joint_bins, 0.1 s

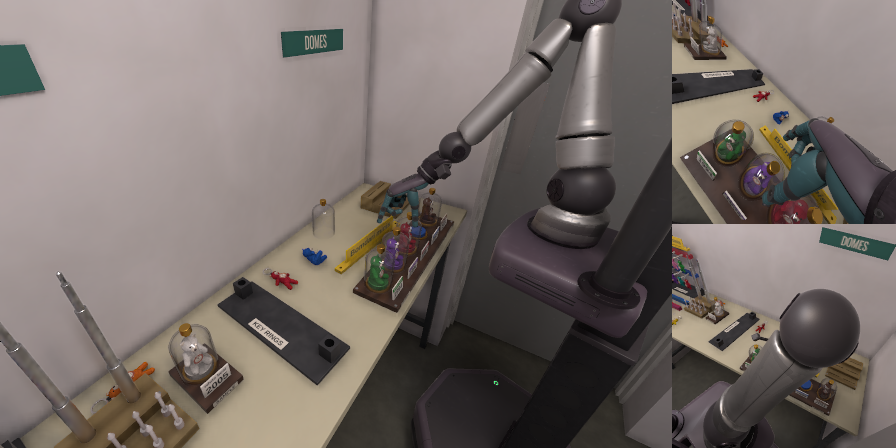R joints 40 26 56 134 -37 -2 12, 402 154 1026, -7 13 -99, 82 57 2, 57, tips 15 0 126, 19 97 126, 5 45 95, -10 41 66, -22 39 59. Torso joints 777. Base. Camera -43 797 1499, 62 -57 -54, -68 -73 0

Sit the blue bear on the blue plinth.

128 128 128 128 128 128 128 193 128 128 128 128 128 128 128 128 126 128 128 128 128 128 128 128 128 128 128
